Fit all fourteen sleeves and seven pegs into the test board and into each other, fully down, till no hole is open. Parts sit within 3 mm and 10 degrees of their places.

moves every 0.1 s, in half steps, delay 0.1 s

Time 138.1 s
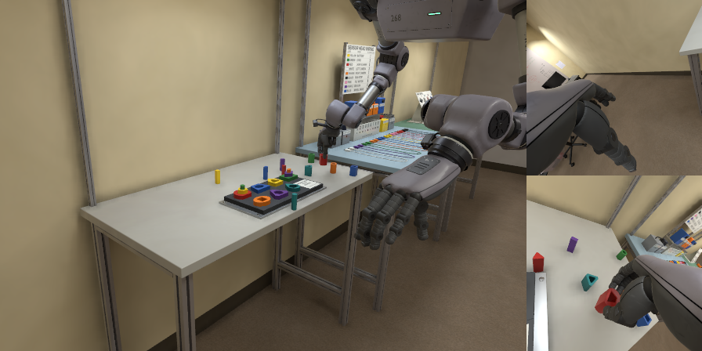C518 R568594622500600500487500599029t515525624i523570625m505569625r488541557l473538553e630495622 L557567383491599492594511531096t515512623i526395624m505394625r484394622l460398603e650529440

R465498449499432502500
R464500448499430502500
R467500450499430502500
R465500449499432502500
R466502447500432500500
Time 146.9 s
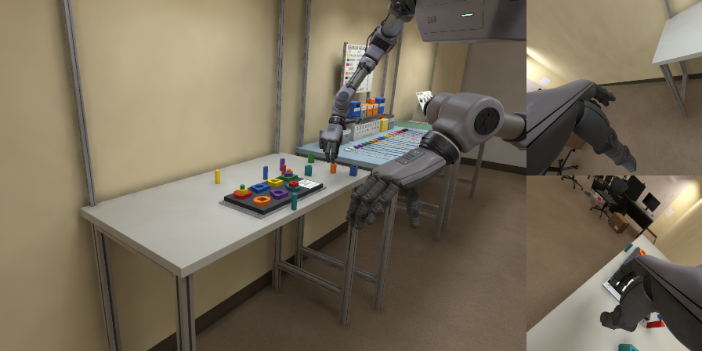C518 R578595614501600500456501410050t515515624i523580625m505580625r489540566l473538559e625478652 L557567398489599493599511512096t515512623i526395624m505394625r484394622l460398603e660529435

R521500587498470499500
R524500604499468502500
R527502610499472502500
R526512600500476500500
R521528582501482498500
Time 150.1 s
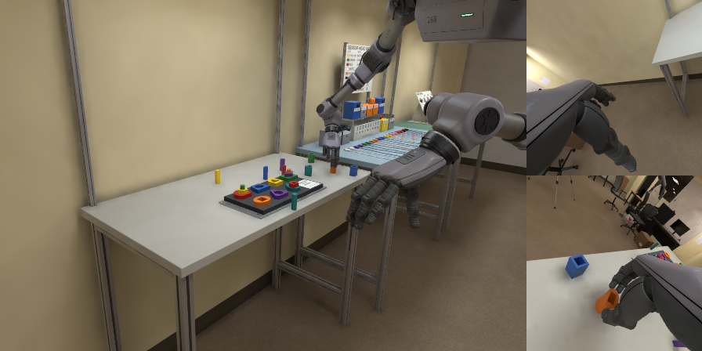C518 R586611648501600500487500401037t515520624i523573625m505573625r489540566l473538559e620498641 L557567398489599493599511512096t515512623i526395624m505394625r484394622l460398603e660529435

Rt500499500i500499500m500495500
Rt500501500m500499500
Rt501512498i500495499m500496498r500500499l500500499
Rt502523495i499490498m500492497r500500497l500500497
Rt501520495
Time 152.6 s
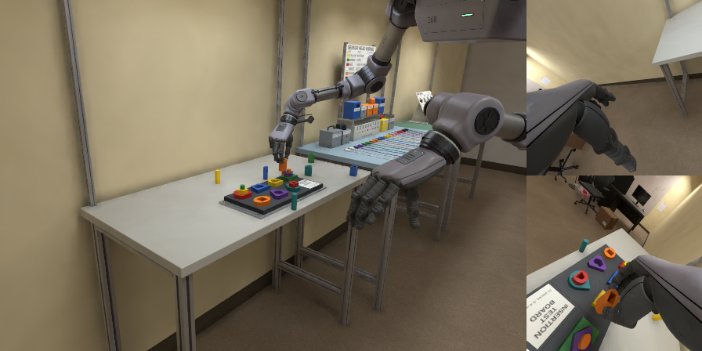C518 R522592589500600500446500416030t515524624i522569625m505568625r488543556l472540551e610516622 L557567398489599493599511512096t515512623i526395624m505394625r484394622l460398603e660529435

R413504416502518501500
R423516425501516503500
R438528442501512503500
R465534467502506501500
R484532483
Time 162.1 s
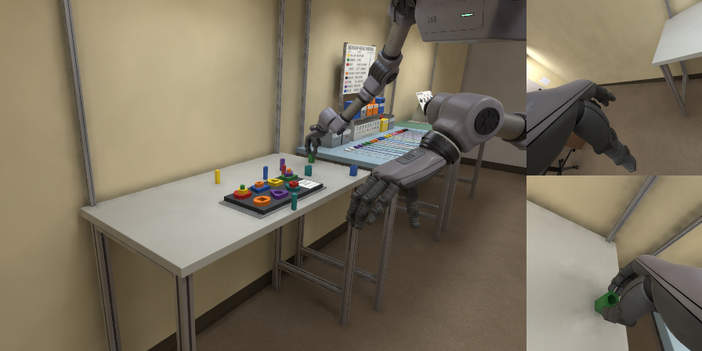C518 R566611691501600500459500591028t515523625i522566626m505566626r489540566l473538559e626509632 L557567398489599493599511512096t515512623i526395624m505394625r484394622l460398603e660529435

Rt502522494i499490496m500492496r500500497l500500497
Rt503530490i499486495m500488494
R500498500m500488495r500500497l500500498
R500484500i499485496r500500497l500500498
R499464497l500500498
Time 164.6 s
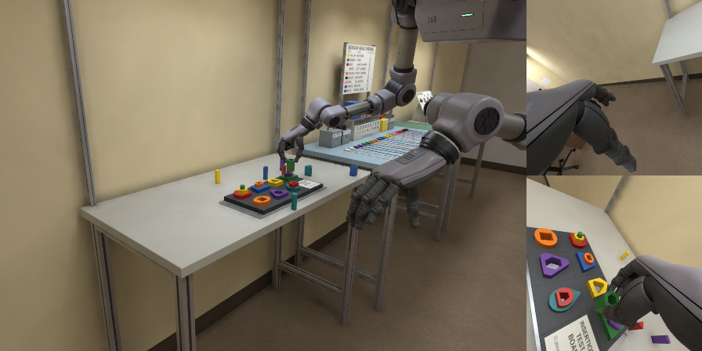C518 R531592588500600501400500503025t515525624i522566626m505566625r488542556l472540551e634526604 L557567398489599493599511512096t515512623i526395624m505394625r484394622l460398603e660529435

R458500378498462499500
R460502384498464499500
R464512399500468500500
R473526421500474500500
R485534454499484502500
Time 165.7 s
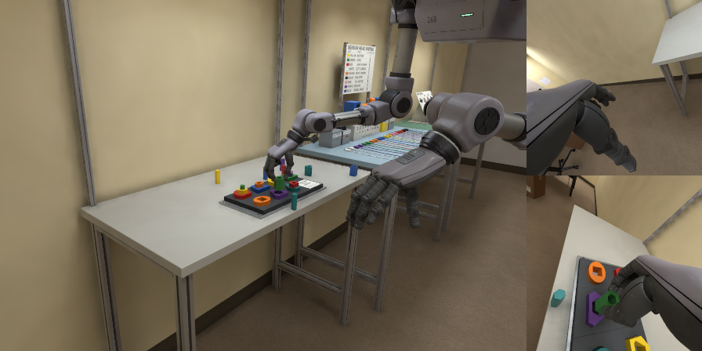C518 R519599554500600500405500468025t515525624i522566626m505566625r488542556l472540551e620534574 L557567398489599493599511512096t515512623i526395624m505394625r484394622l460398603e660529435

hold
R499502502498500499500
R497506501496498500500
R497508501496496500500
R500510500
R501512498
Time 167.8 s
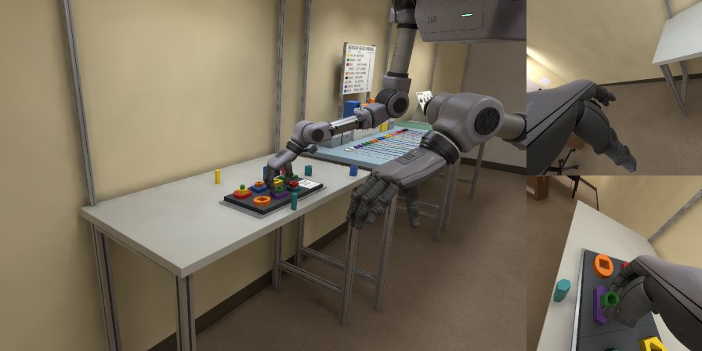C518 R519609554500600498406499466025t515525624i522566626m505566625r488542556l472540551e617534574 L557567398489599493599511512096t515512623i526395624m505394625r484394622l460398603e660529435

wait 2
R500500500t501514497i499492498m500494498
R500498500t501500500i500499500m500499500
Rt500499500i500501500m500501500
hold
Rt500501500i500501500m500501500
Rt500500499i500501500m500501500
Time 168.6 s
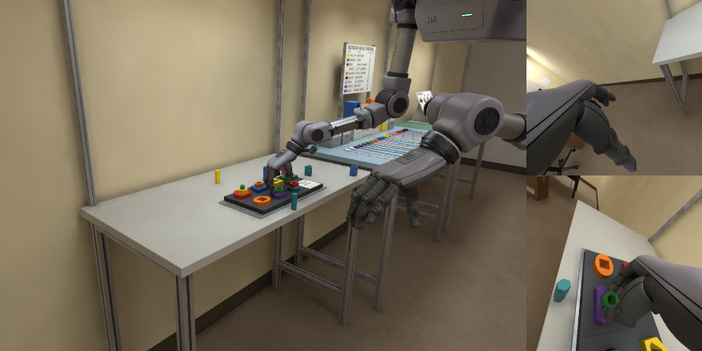C518 R519609554500600498406499466029t515523624i522567626m505567625r488542556l472540551e617534574 L557567398489599493599511512096t515512623i526395624m505394625r484394622l460398603e660529435

Rt500496500i501505500m500505500
R500498500t500493500i501508500m500507500r500499504l500499504
R500486504500502500500t500495501i501506500r500499505
R501472512500506500500t500499500r500499505l500499505
R503460535500516500500r500499505l500499505
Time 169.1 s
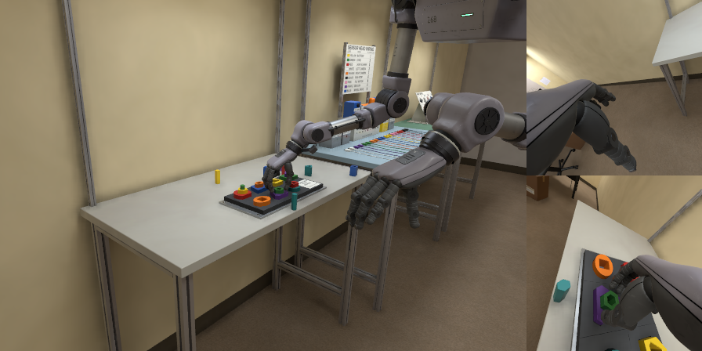C518 R519608555500600498406499466042t515517624i523575626m505574625r488541560l473539554e617534575 L557567398489599493599511512096t515512623i526395624m505394625r484394622l460398603e660529435

R506460564503528499500r500499504
R510472595503542499500t500501500r500500503
R510486613502552501500l500500501
R511496624502558501500r500500501
R510500626504558502500
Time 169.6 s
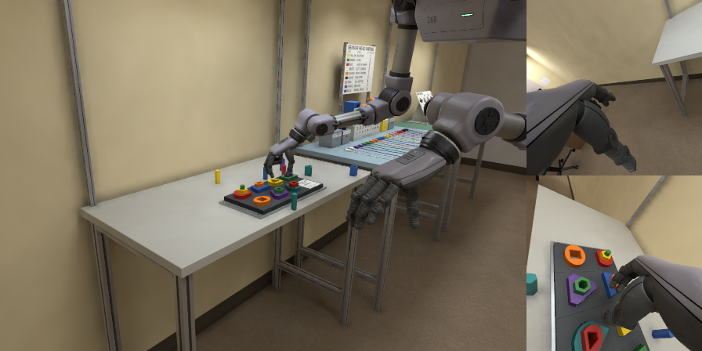C518 R521600572500600499400500494041t515519624i523575626m505575625r489540565l473538559e623533586 L557567398489599494599511512096t515512623i526395624m505394625r484394622l460398603e660529435

R511500624504558502500
R511500624504558502500
R510502626504558502500
R509502623504556502500
R511502624504558502500
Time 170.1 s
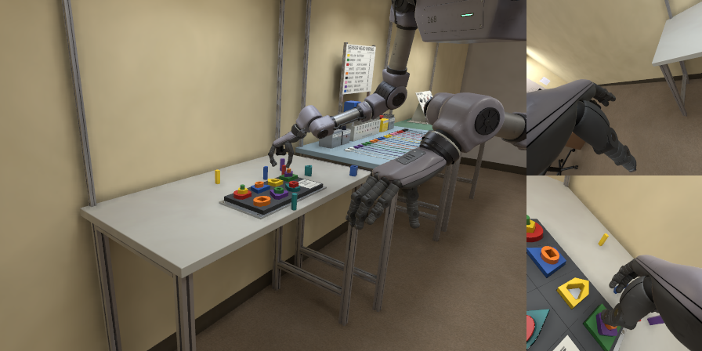C518 R523600604499600501410498544041t515519624i523575626m505575625r489540566l473538559e624529602 L557567398489599494599511512096t515512623i526395624m505394625r484394622l460398603e660529435

R510500626505558503500
R512500627505560503500
R511500624504558502500
R509500610503550504500
R506500590504542502500
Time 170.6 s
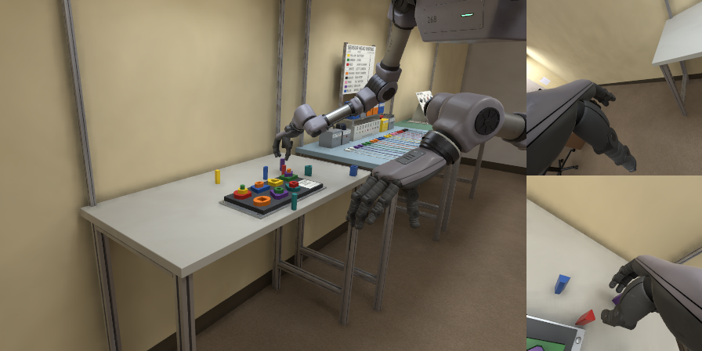C518 R526600636498600505443495582041t515519624i523575626m505575625r489540566l473538559e618523613 L557567398489599494599511512096t515512623i526395624m505394625r484394622l460398603e660529435

R505502565502530501500
R503500539500520500500
R504500520
hold
R502502501
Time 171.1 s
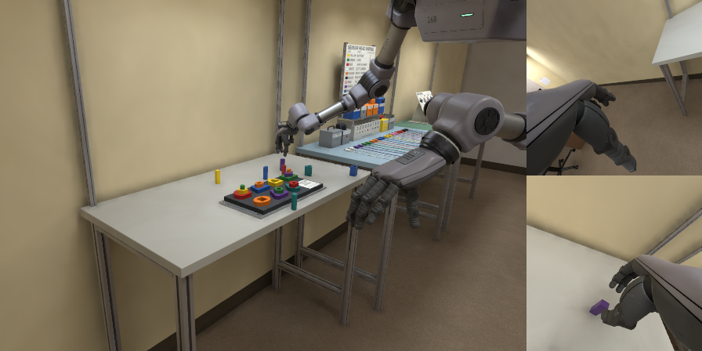C518 R527600651498600506464494593041t515519624i523575626m505575625r489540566l473538559e613520617 L557567398489599493599511512096t515512623i526395624m505394625r484394622l460398603e660529435

hold
hold
R498504499
R500510500502500501500
R500518500
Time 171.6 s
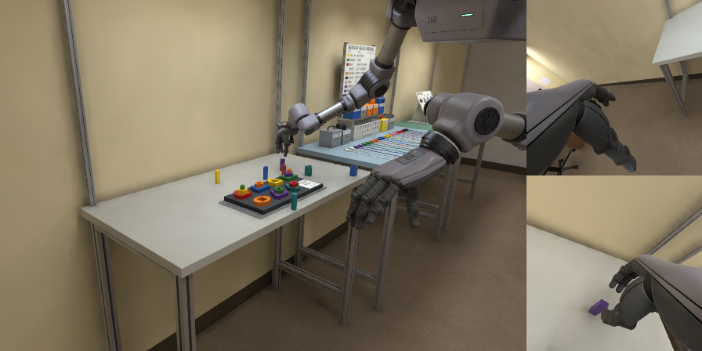C518 R528600652498600506464494593041t515519624i523575626m505575625r489540566l473538559e613521617 L557567398489599493599511512096t515512623i526395624m505394625r484394622l460398603e660529435

R502524501
R500526500
R500524500
R501520498
R501514498
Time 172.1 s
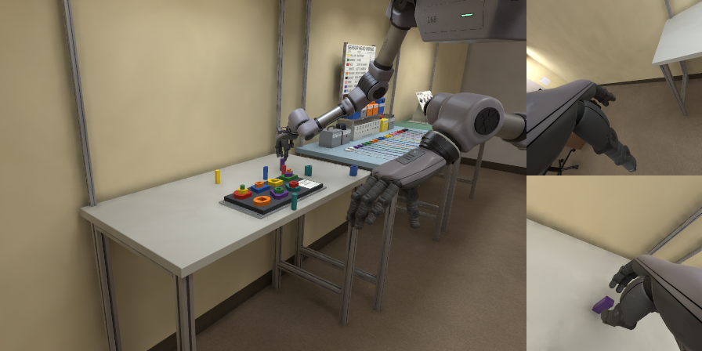C518 R528606652498600507464493593041t515519624i523575626m505575625r489540566l473538559e610523613 L557567398489599493599511512096t515512623i526395624m505394625r484394622l460398603e660529435

R500506500
hold
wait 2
Rt500501500i500497499m500498500
Rt500505500i499493499m500495500
Ri499494500m500495500
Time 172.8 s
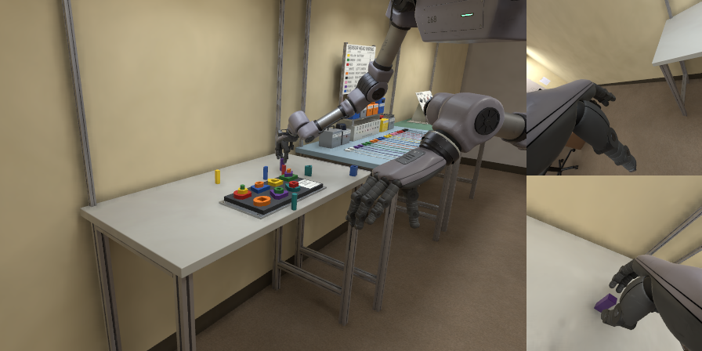C518 R528607652498600507464493593040t515519624i523574626m505574625r489540566l473538559e610523612 L557567398489599493599511512096t515512623i526395624m505394625r484394622l460398603e660529435

Rt500504500m500495500
Rt500504500i500496500m500495500
Rt500504500i499495500m500495500
Rt500504500i500495500m500495500
Rt500504500i500495500m500495500
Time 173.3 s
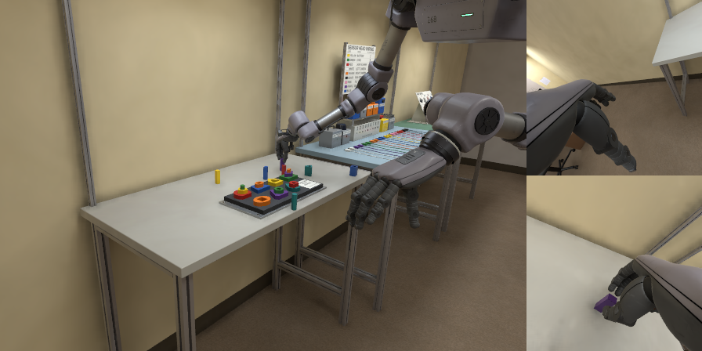C518 R528607652497600507464493593025t515526624i522566625m505566625r489540566l473538559e610523612 L557567398489599493599511512096t515512623i526395624m505394625r484394622l460398603e660529435

Rt500504500i499495500m500495500
Rt500504500i499495500m500495500
Rt500504500i499494500m500495500
Rt500504500i499494500m500495500
Rt500505500i499494500m500494500
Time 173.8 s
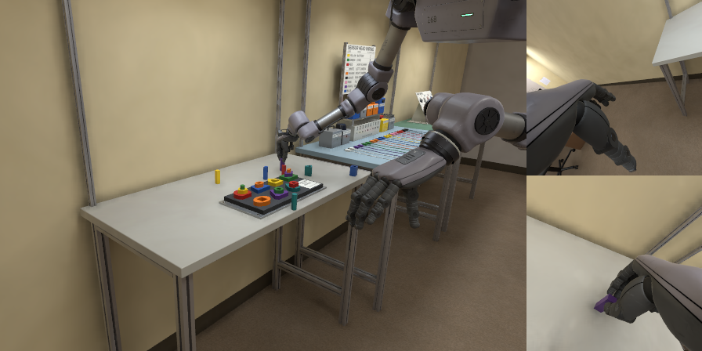C518 R528607652497600507464493593011t515532624i521558626m505558626r489540566l473538559e610523612 L557567398489599493599511512096t515512623i526395624m505394625r484394622l460398603e660529435

Rt499500500i500499500m500497500
Rt501511496i500494497m500496497r500500499l500500499
Rt502522492i499489495m500492495r500500497l500500497
R500498500t504530488i499485494m500488493
R498484499t503528488r500500497l500500498
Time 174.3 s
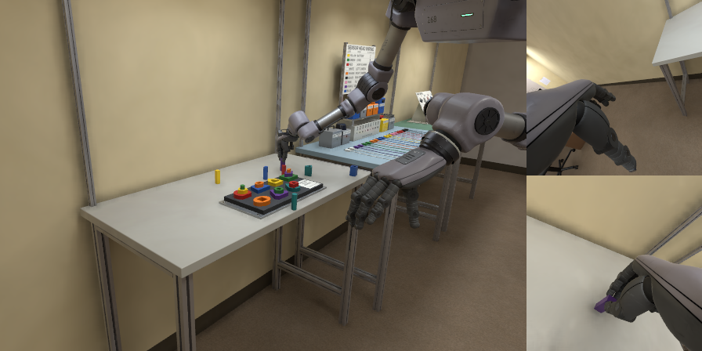C518 R528608652498600507464493593006t515533624i521555625m505555625r489540565l473538558e610523612 L557567398489599493599511512096t515512623i526395624m505394625r484394622l460398603e660529435

R498468495i499484493m500487493r500500497l500500498
R496450482500498500500l500500498
R489438463500494500500r500500497l500500498
R481438436500488500500
R470448413500484500500r500501497l500501498
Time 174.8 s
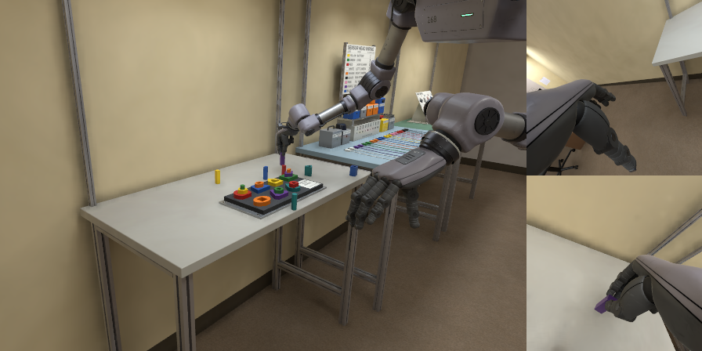C518 R527598648497600507463492593005t515534624i521555626m505555625r489540560l473538554e614521616 L557567398489599494599511512096t515512623i526395624m505394625r484394622l460398603e660529435

R467466396501482498500
R465482388499482497500
R465494388498480499500t504527489r500501499l500501498
R464498390500480500500
R463500387500480500500
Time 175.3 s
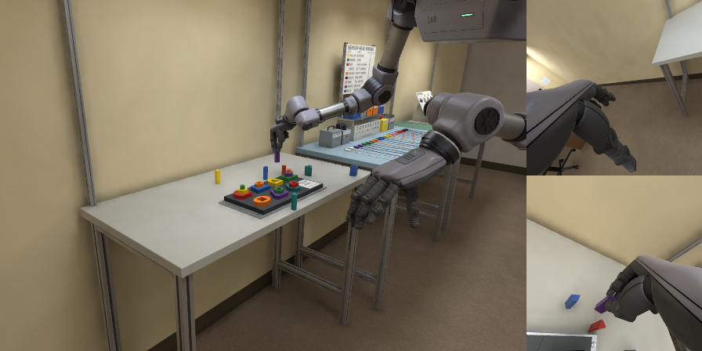C518 R519590623497600507449493586005t515534624i521555626m505555625r488541557l473539552e614527605 L557567398489599493599511512096t515512623i526395624m505394625r484394622l460398603e660529435

R463502387500480500500r500501499l500501500
R465502388497480501500
R466500389497480501500
R466500389500480500500
R464500390500480500500
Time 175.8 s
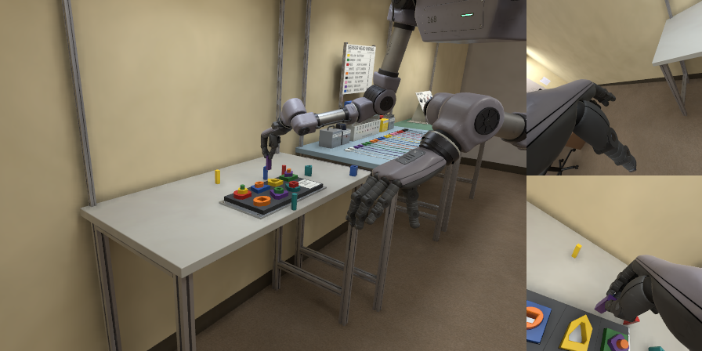C518 R509590594496600505435493575005t515534624i521555626m505555625r488543556l472540551e609533583 L557567398489599493599511512096t515512623i526395624m505394625r484394622l460398603e660529435

R467500401500484500500
R475500420499486502500
R484508447499490502500
R491512469498494499500
R496508487
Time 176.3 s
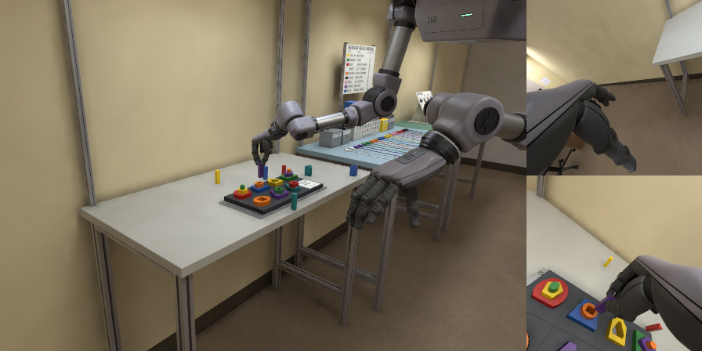C518 R502591571495600505425493566005t515534624i521555626m505555625r488543556l472540551e603533566 L557567398489599493599511512096t515512623i526395624m505394625r484394622l460398603e660529435

hold
hold
hold
R499502502499500502500
R500504504496500503500
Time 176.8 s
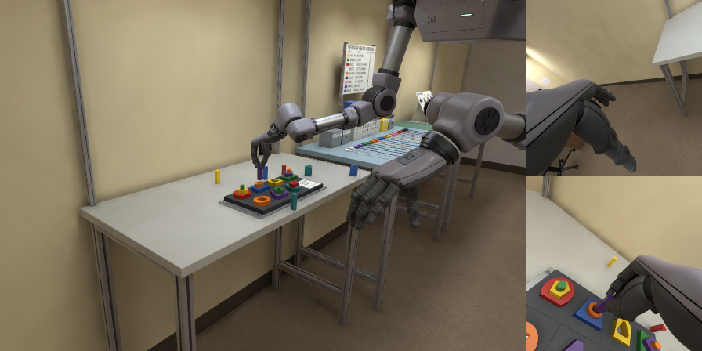C518 R502592569495600505424493565005t515534624i521555626m505555625r488543556l472540551e603532565 L557567398489599493599511512096t515512623i526395624m505394625r484394622l460398603e660529435

R499508506496500504500
R500510504
R499512502
R500512500
R500510500
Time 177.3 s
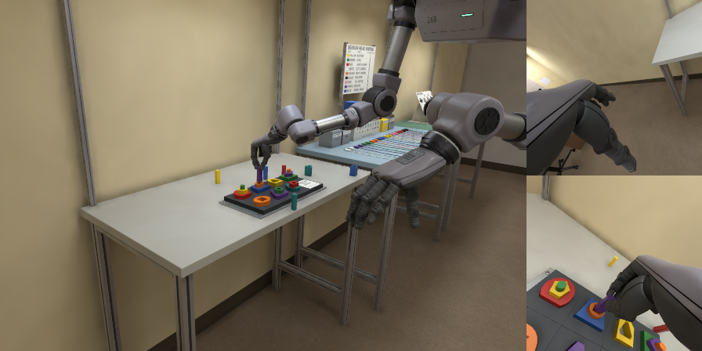C518 R501594570493600502424493565005t515534624i521555626m505555625r488543556l472540551e603533566 L557567398489599493599511512096t515512623i526395624m505394625r484394622l460398603e660529435

R500510500
R500512500
R500512500
R500512500
R500512500
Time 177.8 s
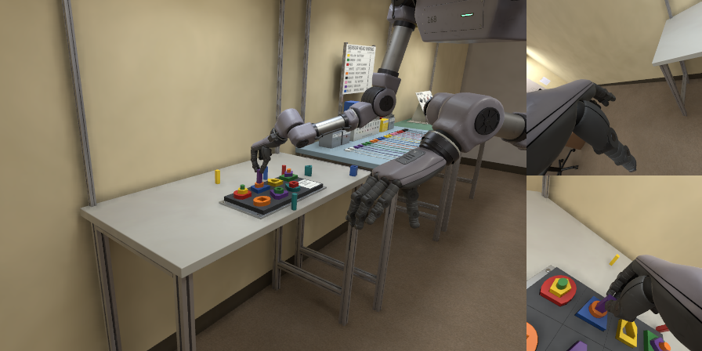C518 R501597570493600502424493565005t515534624i521555626m505555625r488543556l472540551e602532566 L557567398489599493599511512096t515512623i526395624m505394625r484394622l460398603e660529435

R498510499
R500510500
R500512500
R500512500
R500512500
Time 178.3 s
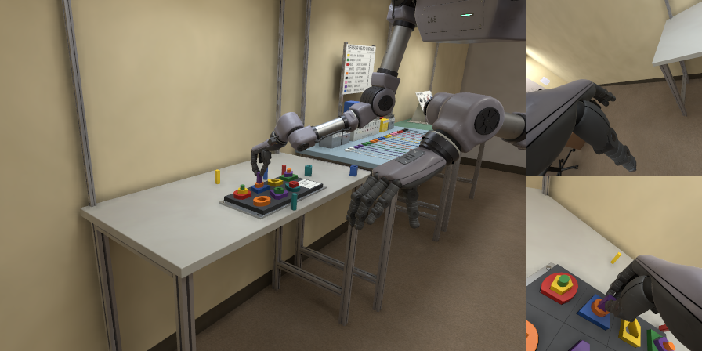C518 R501600570493600503424493565005t515534624i521555626m505555625r488543556l472540551e602532566 L557567398489599493599511512096t515512623i526395624m505394625r484394622l460398603e660529435

R500510500
R500510500
R500512500
R500512500
R500512500
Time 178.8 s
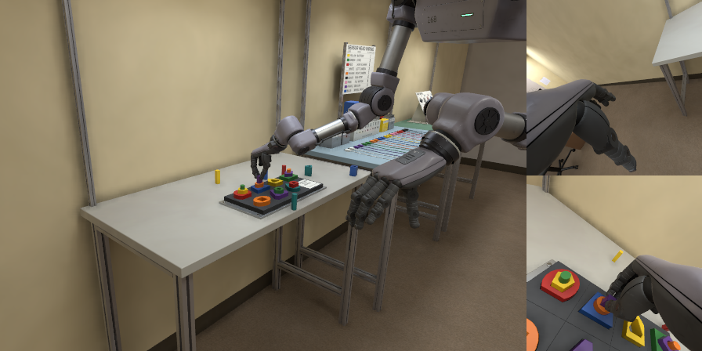C518 R501603570493600502425493565005t515534624i521555626m505555625r488543556l472540551e601532566 L557567398489599493599511512096t515512623i526395624m505394625r484394622l460398603e660529435

R500512500
R500512500
R500510500
R500506500
hold
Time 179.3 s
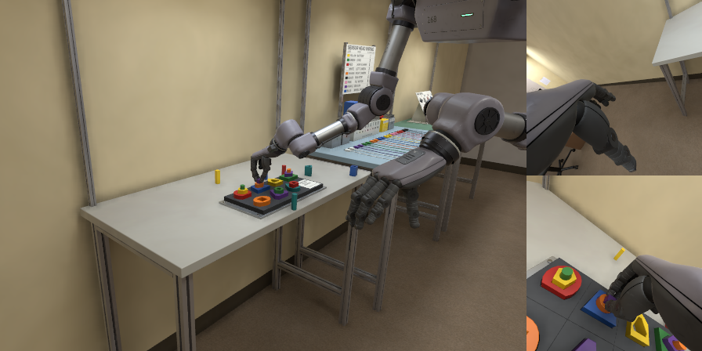C518 R501606570493600502425493565005t515534624i521555626m505555625r488543556l472540551e599532565 L557567398489599493599511512096t515512623i526395624m505394625r484394622l460398603e660529435

hold
Rt502514495i499491497m500494497
R500500500t500499500i500499500m500499500
Ri500501500m500501500
R500500500
Rt500501500i500501500m500501500
Rt500500499i500501500m500501500
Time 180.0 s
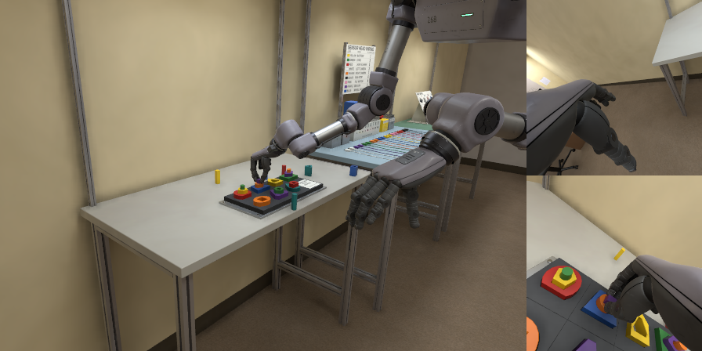C518 R501606570493600502425493565009t515532624i521556626m505556625r488543556l472540551e599532565 L557567398489599493599511512096t515512623i526395624m505394625r484394622l460398603e660529435

Rt500496499i501505499m500505499
R500498500t500492500i501512499m500510500r500498505l500498504
R501486503t500491500i501512499m500511500r500499505l501497505
R501472507t500495500i501507500r500499505l501498506
R503458526500498500500t500499500r500499505l500499504
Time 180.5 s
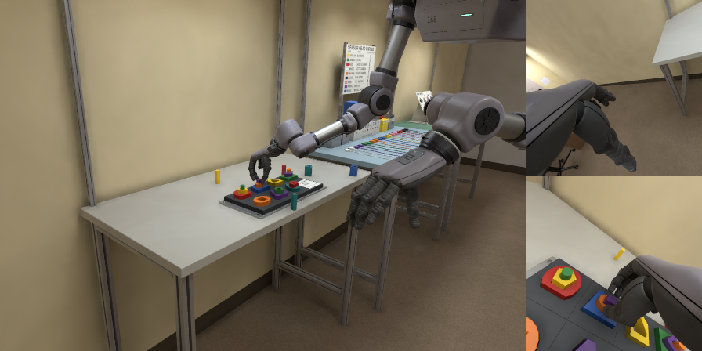C518 R501605570493600503424493565026t515525624i522567625m505566625r488541560l473538555e600532566 L557567398489599493599511512096t515512623i526395624m505394625r484394622l460398603e660529435

R507450548501496498500r500499505l500500503
R512456578501494498500t500501501
R515470599501492498500
R516486611501490498500
R515494613501490498500
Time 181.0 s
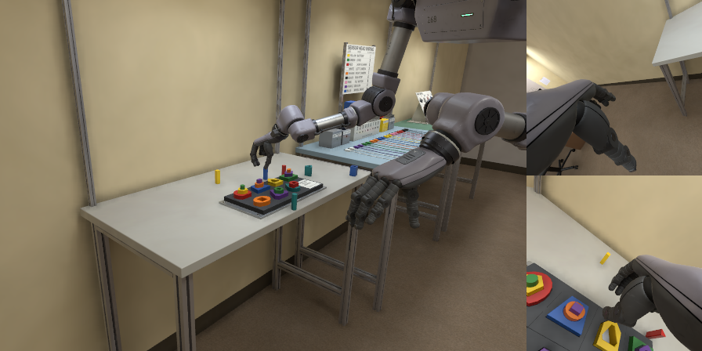C518 R504595585493600502422493562030t515524625i522569625m505569625r489540566l473537559e606533578 L557567398489599494599511512096t515512623i526395624m505394625r484394622l460398603e660529435

R515500613503490499500
R515502608503490499500
R516512598501492498500
R513522576500494500500
R509528545500496500500
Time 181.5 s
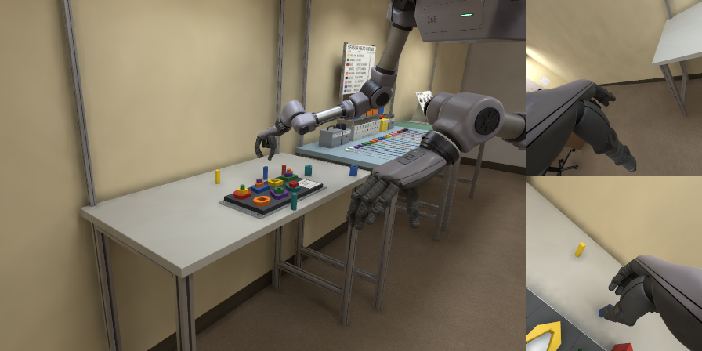C518 R507595612495600503417494555029t515524625i522569625m505569625r489540566l473537559e610528601 L557567398489599494599511512096t515512623i526395624m505394625r484394622l460398603e660529435

R504528518
R500518504
hold
hold
hold
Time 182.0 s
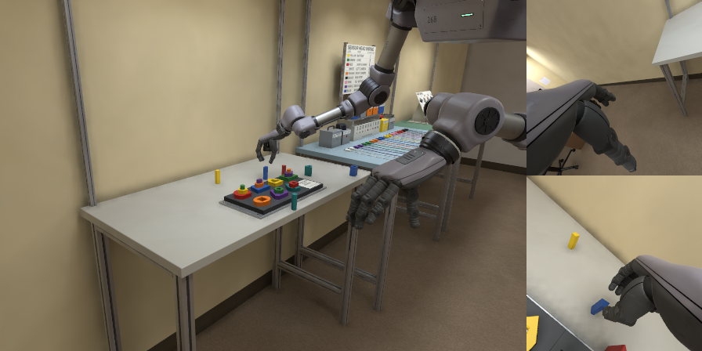C518 R509600618494600503416494553029t515524625i522569625m505569625r489540566l473537559e610527604 L557567398489599493599511512096t515512623i526395624m505394625r484394622l460398603e660529435

R500504500
R500510500
R500518500502500501500
R500524500
R500526500
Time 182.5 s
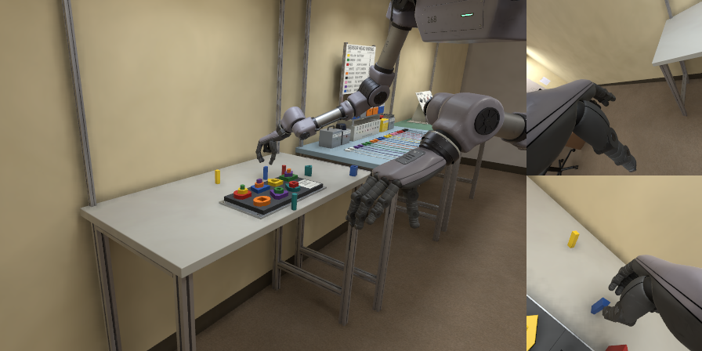C518 R508602619494600503416493553029t515524625i522569625m505569625r489540566l473537559e609527603 L557567398489599493599511512096t515512623i526395624m505394625r484394622l460398603e660529435

R500524500
R500518500
R500512500
R500506500
hold
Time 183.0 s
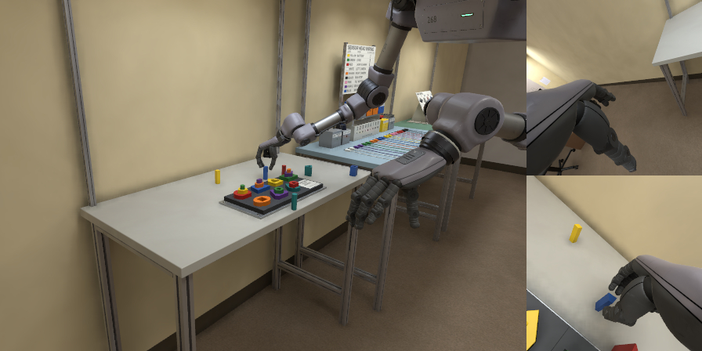C518 R509607619494600504416493553029t515524625i522569625m505569625r489540566l473537559e607528600 L557567398489599493599511512096t515512623i526395624m505394625r484394622l460398603e660529435

hold
hold
Rt500505500i500497500m500497500
Rt500506500i500496500m500495500
Rt500506500i500496500
Rt500505500i500496500m500495500
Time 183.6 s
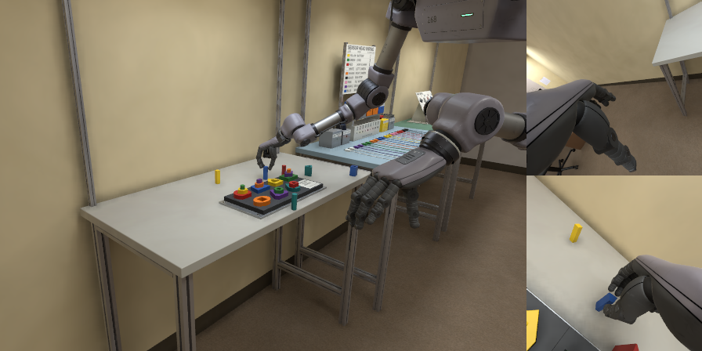C518 R509607619494600504416493553021t515529625i522566625m505565625r489540566l473537559e607528600 L557567398489599493599511512096t515512623i526395624m505394625r484394622l460398603e660529435

Rt500505500i500496500m500495500
Rt500505500i500495500m500495500
Rt500505500i500495500m500495500
Rt500501500i500495500m500497500
Rt501507498i500498499m500498499
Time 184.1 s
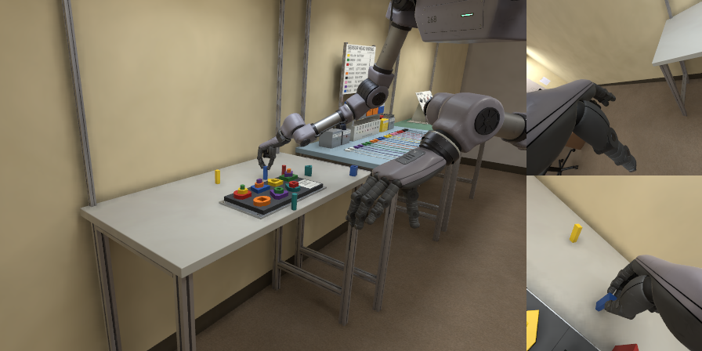C518 R508607619494600504416493553010t515534625i522560626m505559626r489540566l473537559e607528600 L557567398489599493599511512096t515512623i526395624m505394625r484394622l460398603e660529435

Rt502519493i500494497m500493496r500500498l500500498
Rt503528488i499489495m500489494r500500497
Rt503528487i499486495m500487493r500500497l500500497
R500490500r500500497
R501474498500498500500r500500497l500500498
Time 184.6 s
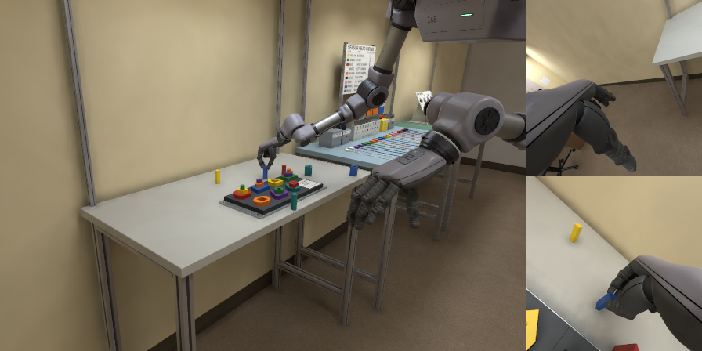C518 R509607619494600504416493553007t515537624i522560625m505559625r489540563l473538556e607528600 L557567398489599493599511512096t515512623i526395624m505394625r484394622l460398603e660529435

R502454496500490500500r500500497l500500498
R507436490500476500500r500501497l500500498
R513432479500460500500
R517444471500444500500t504526488r500501497l500501498
R520464465500436500500
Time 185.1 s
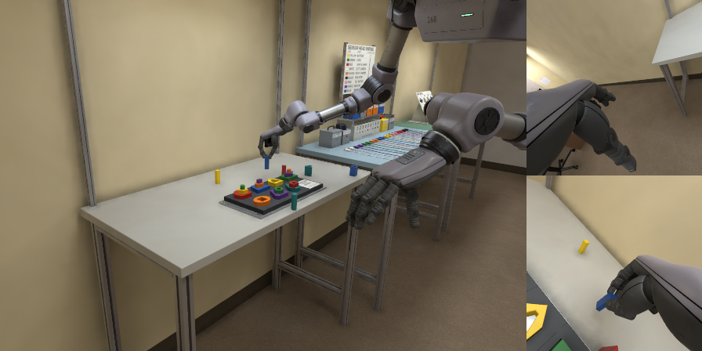C518 R510594616493600503407493535007t515537624i522560625m505559625r488541558l473538554e614525608 L557567398489599494599511512096t515512623i526395624m505394625r484394622l460398603e660529435

R520478465500432500500
R520490465498432499500r500501499l500501499
R520496465498432499500
R520498465498432499500
R520500465500432500500t503526489l500501499
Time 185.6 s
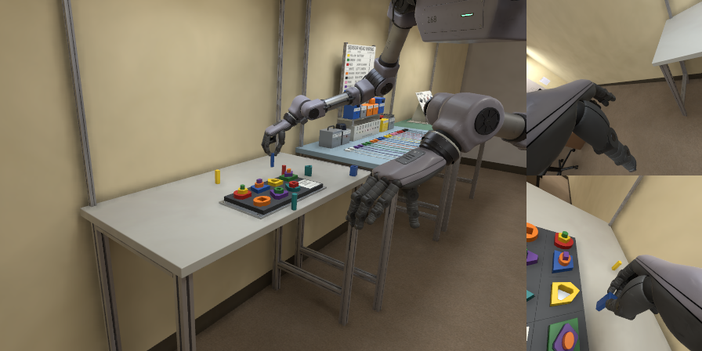C518 R516590606493600499403493477007t515537624i522560625m505559625r488543556l472539552e619518620 L557567398489599494599511512096t515512623i526395624m505394625r484394622l460398603e660529435

R520500465498434499500
R520500465498434499500
R517498466498432499500
R517500466498430499500
R518500464499432497500
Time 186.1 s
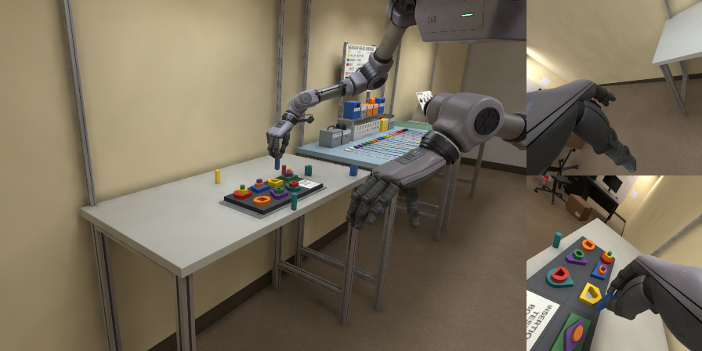C518 R521590597495600496432493427007t515537624i522560625m505559625r488543556l472540551e614513627 L557567398489599493599511512096t515512623i526395624m505394625r484394622l460398603e660529435

R518500464499434497500
R518500464498432499500
R518500464498432499500
R518500464501432498500
R519500463501432498500
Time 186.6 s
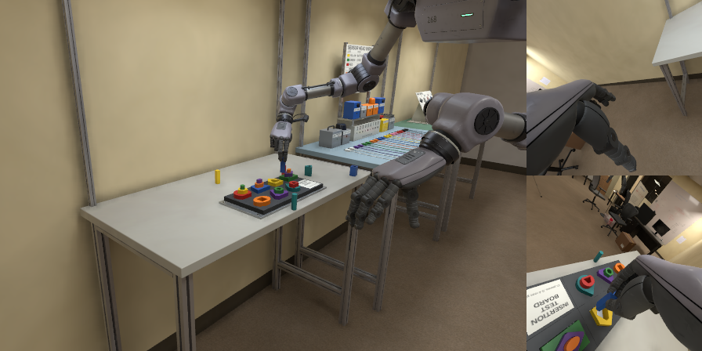C518 R526590588498600493485493401007t515537624i522560625m505559625r488543556l472540551e604515622 L557567398489599493599511512096t515512623i526395624m505394625r484394622l460398603e660529435

R519500463499432497500
R519500463499434497500
R519500463501434498500
R519502463501432498500
R517502466501438498500
